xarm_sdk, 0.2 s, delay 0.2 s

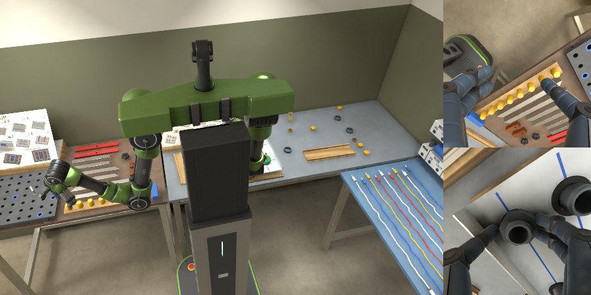R 521 -179 76, 0 0 -100, -43 -90 0, 47, tips 0 -33 146, 12 31 147, -12 31 146. L 151 635 261, 0 0 -100, 67 74 0, 64, tips 0 41 145, 12 -40 146, -12 -40 146. Base. Camera -907 152 1423, 72 -15 -68, -23 -97 -2
right.set_servo_cartesian([521.2, -179.5, 75.7, 179.9, 0.2, -25.7])
right.set_gripper_position(319)
right.move_thumb(0.0, -33.3, 145.6)
right.move_index(11.5, 31.4, 146.9)
right.move_middle(-11.5, 31.0, 146.5)
left.set_servo_cartesian([151.2, 635.0, 261.0, -179.8, -0.1, 137.8])
left.set_gripper_position(430)
left.move_thumb(0.0, 41.0, 145.2)
left.move_index(11.5, -39.9, 146.5)
left.move_middle(-11.5, -39.9, 146.4)
base.move(0.0, 0.0, 0.0)

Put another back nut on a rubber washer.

right.set_servo_cartesian([522.0, -178.9, 76.3, 179.7, 0.2, -32.6])
right.set_gripper_position(175)
right.move_thumb(0.0, -14.0, 139.6)
right.move_index(11.5, 16.1, 143.0)
right.move_middle(-11.5, 16.7, 142.6)
left.set_servo_cartesian([151.2, 635.0, 261.1, -179.8, -0.1, 137.8])
left.set_gripper_position(431)
left.move_thumb(0.0, 41.2, 145.2)
left.move_index(11.5, -39.7, 146.5)
left.move_middle(-11.5, -39.7, 146.4)
base.move(0.2, 0.1, 0.0)
